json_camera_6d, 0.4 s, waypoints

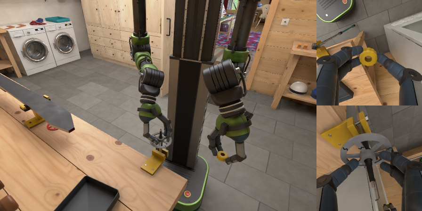R 12 125 705, 40 89 24, 76 -46 45, 38, tips 0 -28 146, 12 27 147, -12 27 147. L 194 147 529, -1 83 56, 51 48 -71, 23, tips 0 21 145, 12 -19 147, -12 -20 146. Base. Camera 612, 0 -83 -56
{"right": {"position": [0.012, 0.125, 0.705], "rotation": [-0.512, -0.001, 0.859, 0.761, -0.464, 0.453], "gripper": 0.038, "thumb": [0.000, -0.028, 0.146], "index": [0.012, 0.027, 0.147], "middle": [-0.012, 0.027, 0.147]}, "left": {"position": [0.194, 0.147, 0.529], "rotation": [0.859, -0.279, 0.429, 0.512, 0.481, -0.711], "gripper": 0.023, "thumb": [0.000, 0.021, 0.145], "index": [0.012, -0.019, 0.147], "middle": [-0.012, -0.020, 0.146]}, "base": [0.000, 0.000, 0.000]}

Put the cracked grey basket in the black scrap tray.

{"right": {"position": [0.011, 0.126, 0.704], "rotation": [-0.512, -0.002, 0.859, 0.761, -0.464, 0.453], "gripper": 0.038, "thumb": [0.000, -0.028, 0.146], "index": [0.012, 0.027, 0.147], "middle": [-0.012, 0.027, 0.147]}, "left": {"position": [0.193, 0.147, 0.529], "rotation": [0.859, -0.280, 0.429, 0.512, 0.481, -0.711], "gripper": 0.007, "thumb": [0.000, 0.012, 0.142], "index": [0.012, -0.013, 0.145], "middle": [-0.012, -0.011, 0.143]}, "base": [0.000, 0.000, 0.000]}
